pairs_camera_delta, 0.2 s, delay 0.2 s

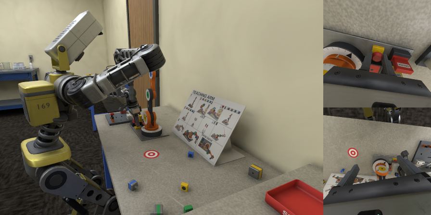R -194 -63 989, 1 96 29, -67 -21 71, 110. L -160 105 1219, 17 92 35, -41 -25 88, 28. Base. Camera 1242, -1 -96 -29

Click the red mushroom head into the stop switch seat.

R: position x=+1 y=+0 z=+0 rotation rx=+0.0 ry=+0.0 rz=+0.1 | L: position x=-4 y=+15 z=+4 rotation rx=-0.1 ry=-0.8 rz=+1.0 grip=-28 | base forward=+0 left=+0 turn_left=+0.0
